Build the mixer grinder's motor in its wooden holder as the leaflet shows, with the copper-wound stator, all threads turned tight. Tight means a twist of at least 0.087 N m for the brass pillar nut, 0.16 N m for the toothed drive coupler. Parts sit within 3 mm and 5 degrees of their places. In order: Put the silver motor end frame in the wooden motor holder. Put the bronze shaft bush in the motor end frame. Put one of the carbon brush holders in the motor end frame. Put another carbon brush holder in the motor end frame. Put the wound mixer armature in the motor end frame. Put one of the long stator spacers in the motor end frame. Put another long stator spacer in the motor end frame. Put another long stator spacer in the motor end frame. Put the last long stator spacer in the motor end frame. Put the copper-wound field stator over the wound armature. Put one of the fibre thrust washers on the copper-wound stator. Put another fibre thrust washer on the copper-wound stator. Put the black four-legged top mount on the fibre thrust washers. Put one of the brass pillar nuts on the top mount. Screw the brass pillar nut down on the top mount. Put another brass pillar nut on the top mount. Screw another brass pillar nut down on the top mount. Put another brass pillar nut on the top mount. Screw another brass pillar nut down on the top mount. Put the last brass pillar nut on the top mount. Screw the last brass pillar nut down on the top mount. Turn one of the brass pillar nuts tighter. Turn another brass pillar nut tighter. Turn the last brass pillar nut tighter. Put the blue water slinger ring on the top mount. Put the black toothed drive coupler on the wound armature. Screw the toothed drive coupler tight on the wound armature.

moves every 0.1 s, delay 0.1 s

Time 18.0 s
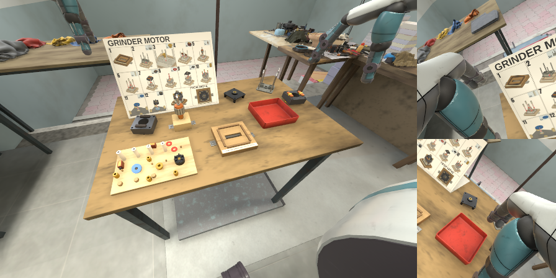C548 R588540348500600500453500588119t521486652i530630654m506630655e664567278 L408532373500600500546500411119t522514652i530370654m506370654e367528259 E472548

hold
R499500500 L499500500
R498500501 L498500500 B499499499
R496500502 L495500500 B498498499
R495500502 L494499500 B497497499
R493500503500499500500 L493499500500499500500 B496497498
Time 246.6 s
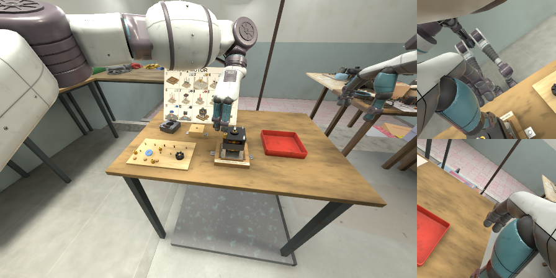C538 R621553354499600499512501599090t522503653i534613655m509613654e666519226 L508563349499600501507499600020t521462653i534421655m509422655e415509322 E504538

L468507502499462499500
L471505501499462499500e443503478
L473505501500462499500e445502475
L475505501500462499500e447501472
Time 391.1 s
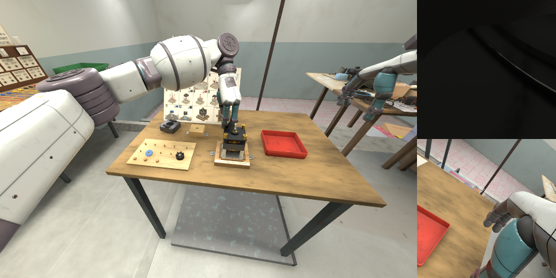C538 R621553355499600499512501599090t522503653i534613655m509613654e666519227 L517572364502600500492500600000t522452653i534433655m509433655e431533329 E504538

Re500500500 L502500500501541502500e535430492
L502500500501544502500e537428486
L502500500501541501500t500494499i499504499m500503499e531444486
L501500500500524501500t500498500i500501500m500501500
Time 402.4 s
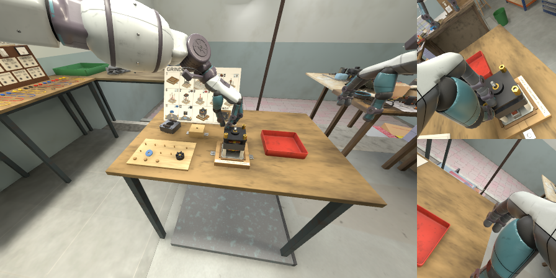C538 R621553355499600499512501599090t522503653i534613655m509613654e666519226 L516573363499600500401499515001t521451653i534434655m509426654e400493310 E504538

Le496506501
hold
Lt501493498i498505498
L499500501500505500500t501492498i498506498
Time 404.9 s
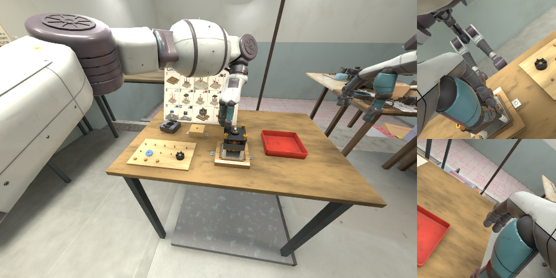C538 R621553355499600499512501599090t522503653i534613655m509613654e666519226 L517573365500600500523500597005t523454653i534433654m508423654e439513327 E504538

Lt499506500i500485500m501495501
L501499500t499498500i499501500m501501500
L500495500t499495500i499504500m500505500
L500490500i499503500
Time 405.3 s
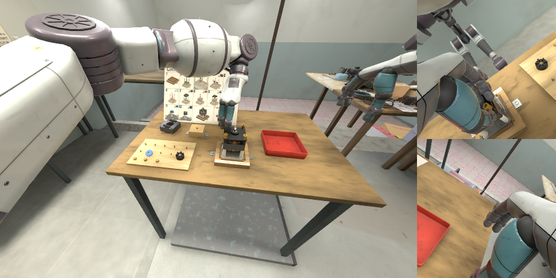C538 R621553355499600499512501599090t522503653i534613655m509613654e666519226 L517572364500600500523500597013t522456653i534425654m509420654e439513327 E504538

L500487500t499496500i500503500m500504500e503490498
L500488500t500496500i500504500m500505500e502492498
L500492500i500504500e502497500
Lt500496500i500505500m500505500e500500500
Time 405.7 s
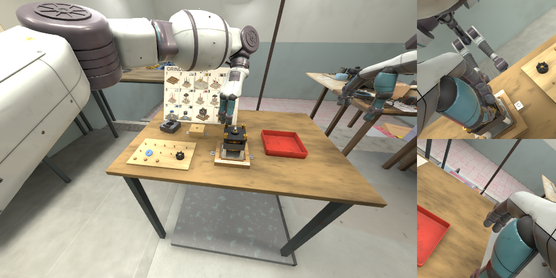C538 R621553354499600499512501599090t522503653i534613655m509613654e666519226 L517567364500600500523500597003t521451653i534429654m509426654e439510326 E504538

Li500504500m500505500
Li500504500m500505500
Li500504500m500504500
Lt500506502i501493503m499505497
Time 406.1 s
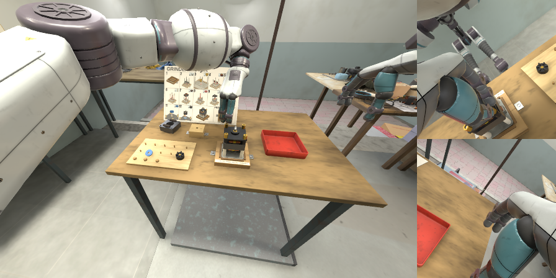C538 R621553354499600499512501599090t522503653i534613655m509613654e666519226 L517567364500600500523500597000t521449653i534433655m509432654e439510326 E504538

Lt499526504i499472505m498515482
Lt500540503i493454502m498518459
Lt501551499i489451497m499510448
Lt502533498i492467495m501501461
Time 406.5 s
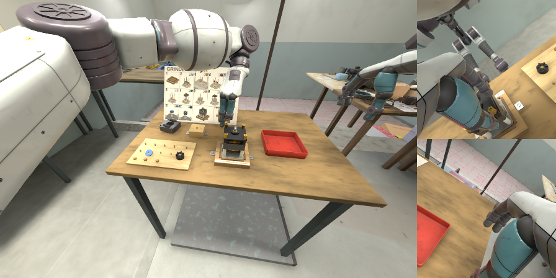C538 R621553354499600499512501599090t522503653i534613655m509613654e666519226 L517567364500600500523500597045t521486657i529390658m506451614e439510326 E504538

Lt500528495i493480495
hold
Lm501498496
hold
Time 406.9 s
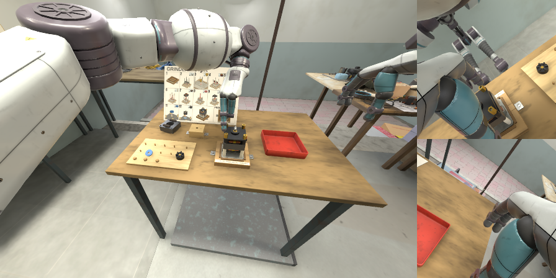C538 R621553354499600499512501599090t522503653i534613655m509613654e666519226 L517567364500600500523500597083t521512652i522371653m508447595e439510326 E504538

hold
hold
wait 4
L500497500500497500500t500492501i499510502
L500494500500492500500t500489501i499513502
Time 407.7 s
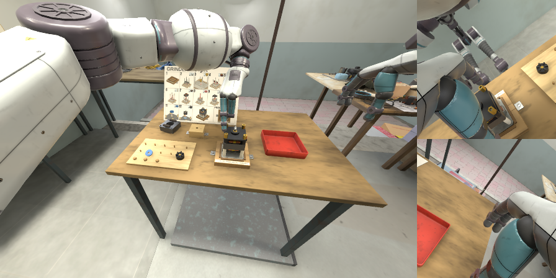C538 R621553354499600499512501599090t522503653i534613655m509613654e666519226 L517567364500600500522500598083t521512652i522372653m509446593e439510326 E504538

L499495500500481500500t500487501i500515501e487498499
L498498500500471500500t500488500i500512500e478497498
L498500500500466500500t500489500i500511500
L498500500500464499500t500489500i500511496e465496494
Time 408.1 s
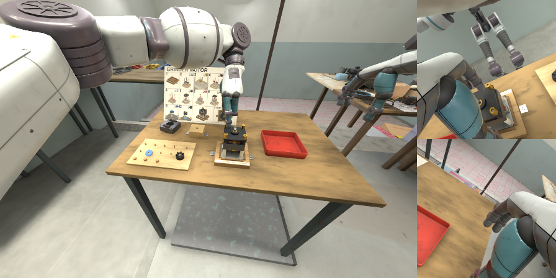C538 R621553355499600499512501599090t522503653i534613655m509613654e666519226 L517566364498600501485499599058t521496653i521391654m509446593e431509325 E504538

L498501500500463499500t500490498i501511491e460503494
L498500500500463499500t501489491i502510486e456511494
L499501499500464498500t502488483i503509484e455517494
L498500500500464498500t502491482i502509489
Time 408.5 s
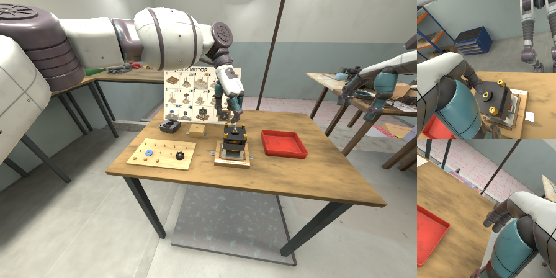C538 R621553355499600499512501599090t522503653i534613655m509613654e666519226 L517566364498600501437498578035t523481645i523406640m509446593e415512323 E504538

L498501499500463498500t501493488i502509495
L499499499500462498500t500493495i501510499e461489483
L499500499500463499500t500491499i500505500
L499499499501463499500t500491500i500505500e469477479
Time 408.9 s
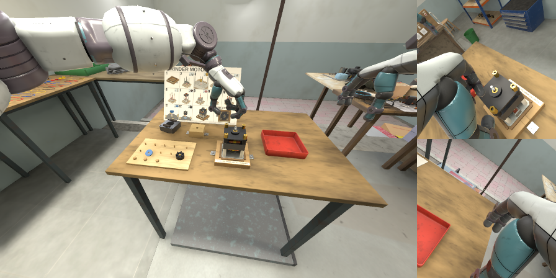C538 R621553354499600499512501599090t522503653i534613655m509613654e666519226 L516566364498600499406498534020t524472633i526417635m509446593e400508316 E504538

L499500499501463498500i500504500
L499500499501463498500t500499500e477478480
L499501499501463499500t501500500i500502500
L500500499501463499500t500499500
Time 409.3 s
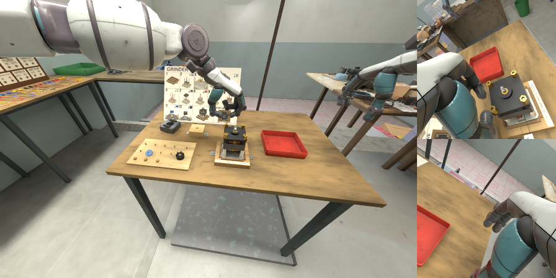C538 R621553354499600499512501599090t522503653i534613655m509613654e666519226 L516567364499600499402498481013t524467634i526420635m509446593e392497308 E504538

L501499498501465499500t500500499e509444475
L501499498501467500500t500498499i500502499m500500499
L500499499502469500500t500498500i500500501m499500500e526445476
L499501500501471500500t500499500i500501500m499500500e519467485
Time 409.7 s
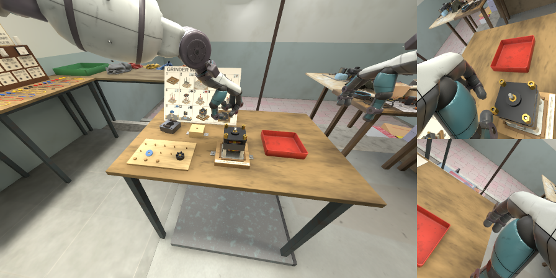C538 R621553355499600499512501599090t522503653i534613655m509613654e666519227 L516567364500600499423499437011t524465633i526421635m509446592e398475299 E504538

L499501500501471500500t500497499i500503499m500500498e512486495
L499501501501469501500t500499500i500499500m501500500e510496502
L500501500501467501500i500499500e511504508
L501501500501470501500e508512513
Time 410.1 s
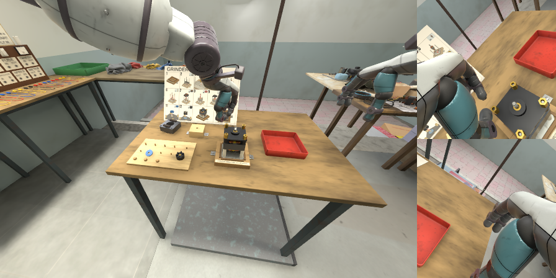C538 R621553354500600499512501599090t522503653i534613655m509613654e666519226 L515567363500600499458499409009t524463633i526421635m509446592e403473299 E504538

L501502500501477501500e505517515
L500502501501487501500e503513511
L499502501501495501500
L500500500
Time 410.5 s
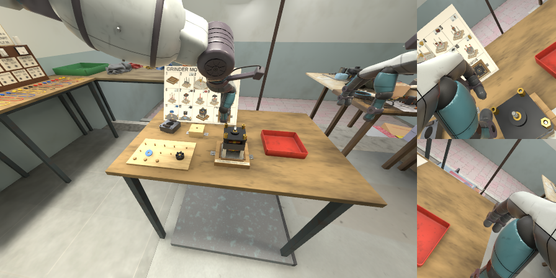C538 R621553354499600499512501599090t522503653i534613655m509613654e666519226 L515568364500600500479500402010t524463633i526421635m509446592e404478303 E504538

hold
hold
hold
L500506501e499507504
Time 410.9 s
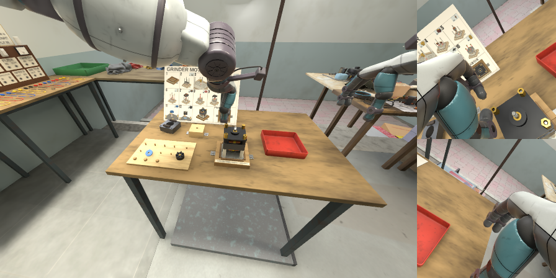C538 R621553354499600499512501599090t522503653i534613655m509613654e666519226 L516568363499600500479500402010t524463633i526421635m509446592e404477303 E504538

L501512500e497515509
L501518500e495524513
L500519501e494528514
L500518501e495525512
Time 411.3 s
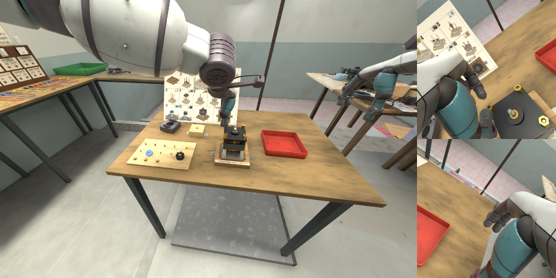C538 R621553354499600499512501599090t522503653i534613655m509613654e666519226 L516574364499600500479500402010t524463633i526421635m509446592e402486308 E504538

L500513501e496518508
L500507499e497510504
L500503499
hold
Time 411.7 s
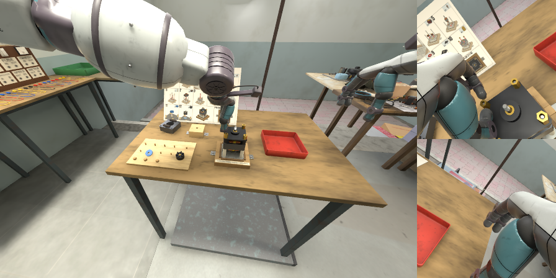C538 R621553354499600499512501599090t522503653i534613655m509613654e666519226 L516578364499600500479500402010t524463633i526421635m509446592e401491310 E504538

Lt500499500i500502500
Lt500495500i501505500
hold
Li501505500
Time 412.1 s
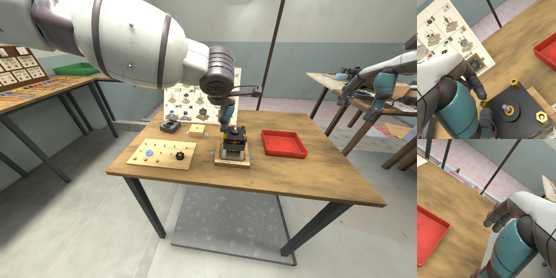C538 R621553354499600499512501599090t522503653i534613655m509613654e666519226 L516578364499600500479500402004t524460633i527424635m509446592e401491310 E504538

Lt500498500i500505500
Lt500498500i500505500
Lt500502500i500505500
Lt500498499i500503499
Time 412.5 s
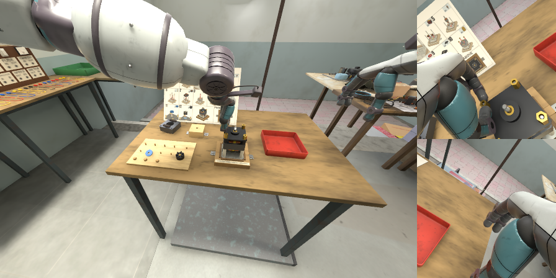C538 R621553355499600499512501599090t522503653i534613655m509613654e666519226 L516578364499600500479500402001t524459633i527429636m509446592e401491310 E504538

Lt501491496i502508495m500500497
Lt502484492i503513491m500501496
L500500499500502500500t502484492i503514491
L500500500500515500500t502483492i503516491m500500496e483524503
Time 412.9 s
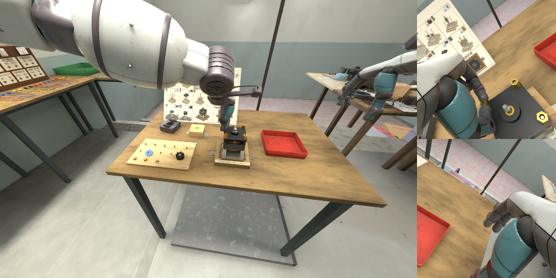C538 R621553354499600499512501599090t522503653i534613655m509613654e666519226 L516578364499600500478500403000t525457632i528430635m509447589e401491310 E504538

L501500501500529500500m500500496
L500500501499536499500m500500496
L500500501499537499500m500500496
L501500501500536499500e484520499
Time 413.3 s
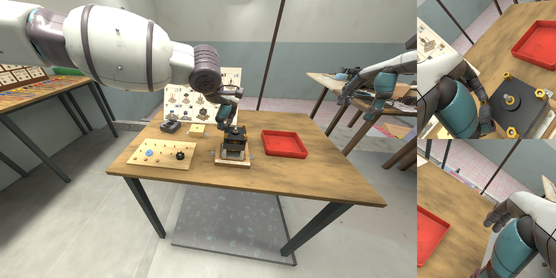C538 R621553354499600499512501599090t522503653i534613655m509613654e666519226 L517578364499600500436499423000t525456633i527429635m509446584e391503310 E504538

L501500501500535499500i504517490m500500496
L501500501499529499500
L500500501499521499500
L500500500499512500500m500499498
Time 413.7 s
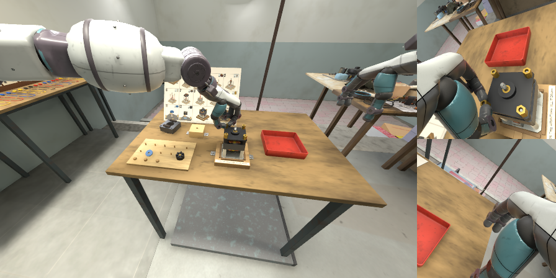C538 R621553355499600499512501599090t522503653i534613655m509613654e666519226 L517578365500600500411500455000t527456633i527429636m509446581e388511311 E504538

L500500500500505500500
hold
Lm500499499
Lt499485492
Lt499492497i502509496
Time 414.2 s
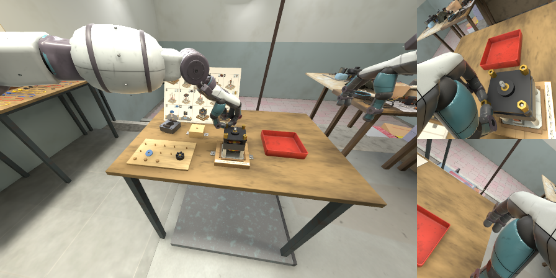C538 R621553355499600499512501599090t522503653i534613655m509613654e666519226 L517578365500600501409500459000t527457633i527429636m509445579e387513312 E504538

Lt500501500i500501500m500501501
Li500499500
hold
L500501500t500500499i500499499
Lt500501500
Lt499506500i499495499m500500501
Lt498508500i499492499m500500507
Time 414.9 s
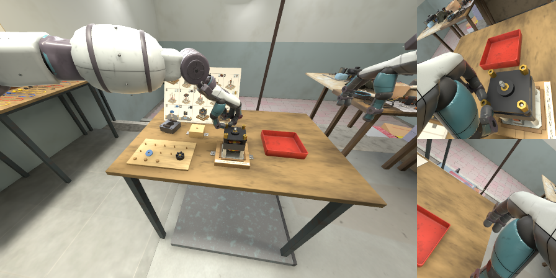C538 R621553355499600499512501599090t522503653i534613655m509613654e666519226 L517578365500600500409500459002t527459633i527426636m509446580e387513312 E504538

Lt497506500m500501508
Lt498501500i500497500m500501509
L500496500t499498500i500501500m499500507
L500489500t499500500i500500501m499499505e501492498
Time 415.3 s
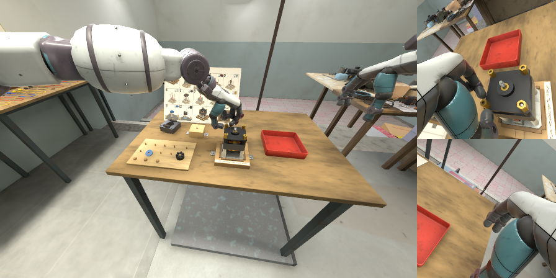C538 R621553355499600499512501599090t522503653i534613655m509613654e666519226 L517578365500600500409500459011t525465633i526419635m509447589e387513312 E504538

L502479497500494500500t500498499i500502499e502481495
L506471492500485500500t500499500i500500501e505468492
L510473485500477500500i500501500e510464492
L513484480500473501500e511476497
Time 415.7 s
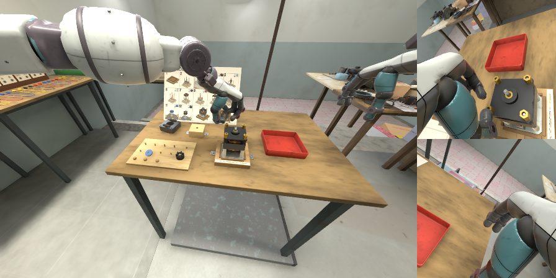C538 R621553354499600499512501599090t522503653i534613655m509613654e666519226 L518568363500600500416500446010t524463633i526420635m508446592e389502309 E504538

L515494477500471501500e515495506
L518497476500467500500e523493509
L519500475500465500500e535483509
L519506475501467501500e540491514
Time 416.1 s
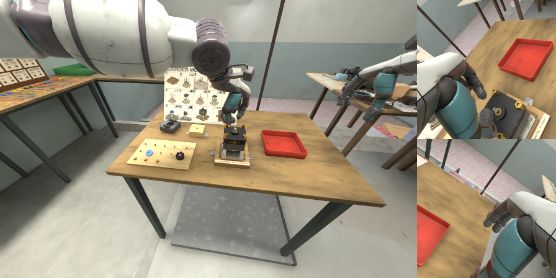C538 R621553354500600499512501599090t522503653i534613655m509613654e666519226 L525565353501600499448500415009t525463633i526421635m508446592e398497311 E504538

L516514477501471502500e540504518
L510519487500480501500e529507514
L504518495500489501500
L500511499
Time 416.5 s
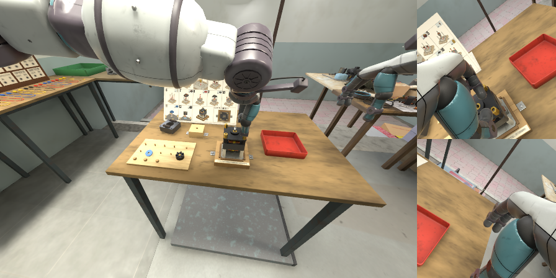C538 R621553354499600499512501599090t522503653i534613655m509613654e666519226 L530571346500600500481500402009t525463633i526421635m508446592e410498317 E504538

hold
hold
hold
L500506500
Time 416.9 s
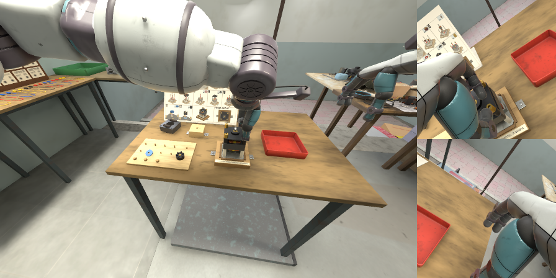C538 R621553355499600499512501599090t522503653i534613655m509613654e666519227 L530572345500600500483500401009t525463633i526421635m508446592e411499317 E504538

L500511500
L500513500
L500511500
L500507500
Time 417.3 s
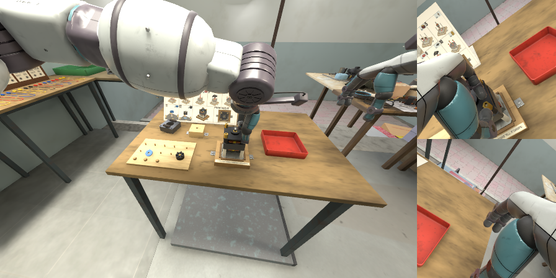C538 R621553354499600499512501599090t522503653i534613655m509613654e666519226 L530576345499600500483500402009t525463633i526421635m508446592e411501318 E504538

hold
hold
Li500502500
Lt500497500i501505500
hold
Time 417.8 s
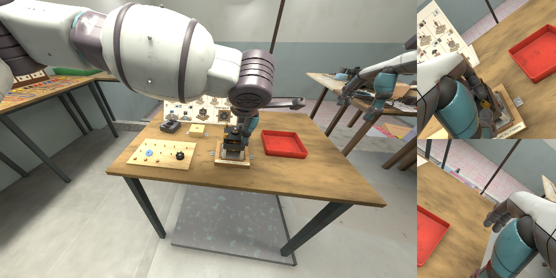C538 R621553355499600499512501599090t522503653i534613655m509613654e666519226 L530578345499600500483500402008t525463633i526422635m508446592e411502318 E504538

Lt500496500i501505500
Li500505500
Lt499497500i500505500
Lt499497500i500505500
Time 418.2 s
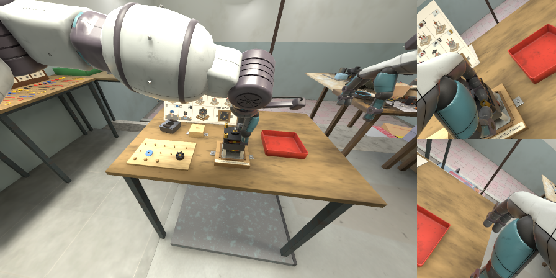C538 R621553354499600499512501599090t522503653i534613655m509613654e666519226 L530578345499600500483500402001t524459633i527428636m508446592e411502318 E504538

Lt500496500i500500499
Lt501498499i501504498
Lt501492495i502510494m500500497
L500501500t502486492i503516491m501500496
Lt502484491i503517490
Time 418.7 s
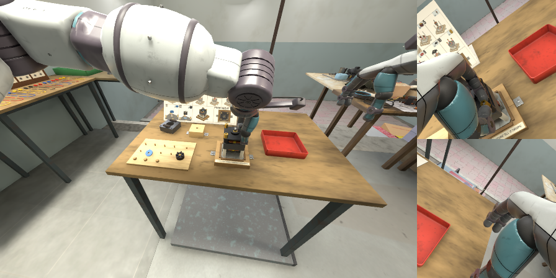C538 R621553354499600499512501599090t522503653i534613655m509613654e666519226 L530578345499600500483500401000t524457632i527429635m508446590e411502318 E504538

L500500499500502500500t502484492i504517491m500500496
L500500500500515500500m500500496e486502496
L501500501499530500500i502517490m500500496
L500500501499537500500m500500496
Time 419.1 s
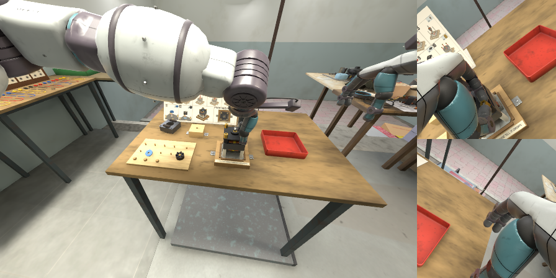C538 R621553355499600499512501599090t522503653i534613655m509613654e666519226 L530578346499600500462500407000t525456632i527430636m509446585e405504317 E504538

L501500501499538500500e471519495
L502500501499538499500m500500496e477516495
L502500501499537499500
L501500500500529499500
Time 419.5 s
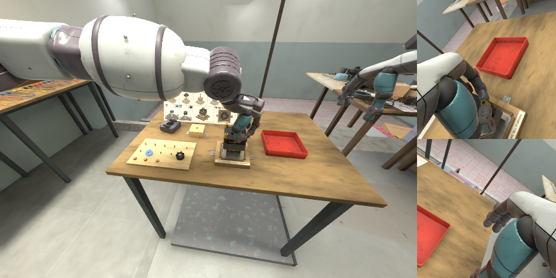C538 R621553354499600499512501599090t522503653i534613655m509613654e666519226 L531578346498600500420499440000t525456632i529430636m509446581e396510315 E504538

L501500500499519499500m500499498
L501500500499510499500e497504500
hold
hold
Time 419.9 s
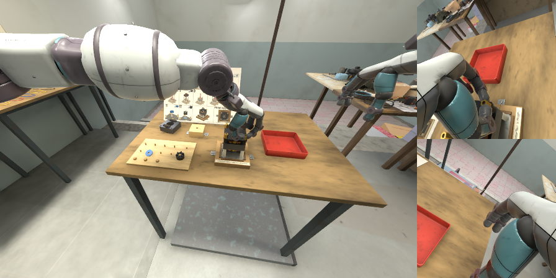C538 R621553355499600499512501599090t522503653i534613655m509613654e666519226 L531578346500600500410500456000t525456633i529430636m509445579e394514315 E504538

hold
L501500500500514501500
L501500501500528501500e503536509
L501500501499528500500
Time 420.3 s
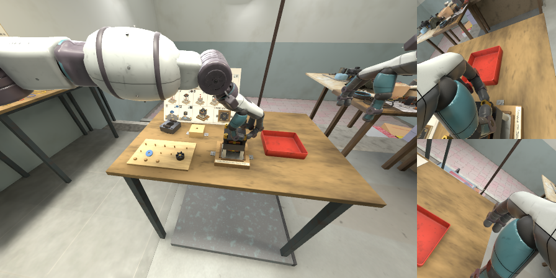C538 R621554355499600499512501599090t522503653i534613655m509613654e666519227 L531578346499600501404500474000t526456633i529430636m509445579e394520317 E504538

L501500501499521500500
L501500500499512501500
L500500500499505501500
hold
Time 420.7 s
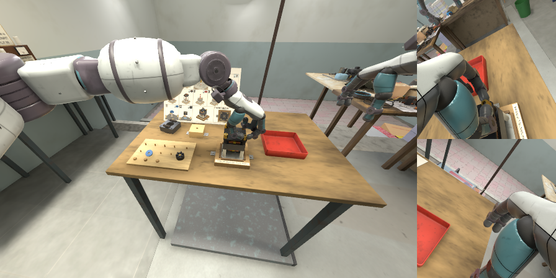C538 R621554355499600499512501599090t522503653i534613655m509613654e666519226 L532578346500600500400500493000t527457633i529429636m509445579e396527319 E504538

hold
L500500500500513501500
L501500500500524501500
L501501500500519500500
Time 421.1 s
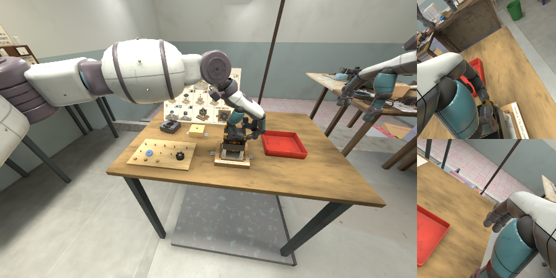C538 R621554355499600499512501599090t522503653i534613655m509613654e666519226 L532578346500600500400499509000t527457633i529429636m509445579e398531320 E504538

hold
L499500499
hold
Lt502488494i501514492
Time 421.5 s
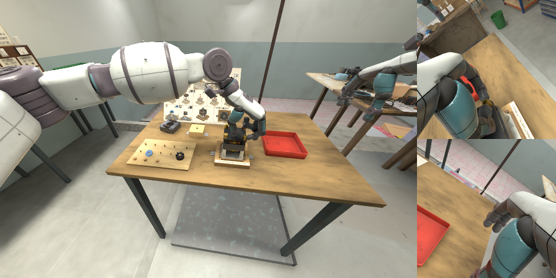C538 R621554355499600499512501599090t522503653i534613655m509613654e666519226 L532578346500600500401500516000t525456633i529429636m509445579e399532321 E504538

Lt501496498i500505497
Lt500501500i499500500
Li500499500
Lt500501500
Lt500501500i500499500
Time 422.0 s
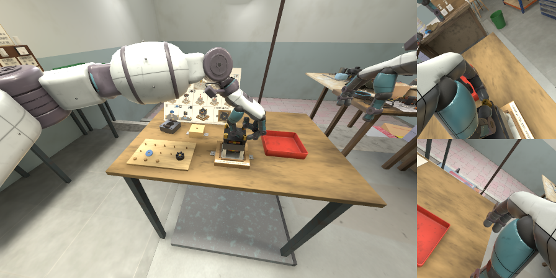C538 R621554355499600499512501599090t522503653i534613655m509613654e666519226 L532578346500600500401500516002t524458633i529427637m509445579e399532321 E504538

Lt500503500i500498500
Lt500508501i499492499m500501504
Lt500507500i499492498m500501508
Lt500503500i498495499m500502509
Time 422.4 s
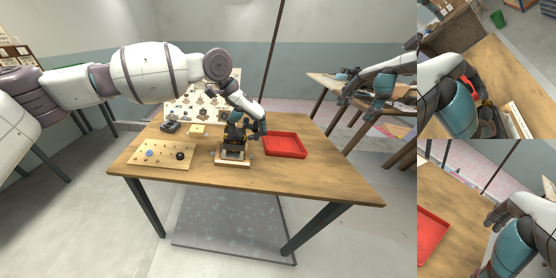C538 R621554355499600499512501599090t522503653i534613655m509613654e666519226 L532578346500600500401499516010t524464633i528421636m509446583e399532321 E504538

L500499500t500499500i498500500m500500508
L500493500m500500506
L500487500500499500500t500499500i499501500m500499505
L500485500500492500500e497484497
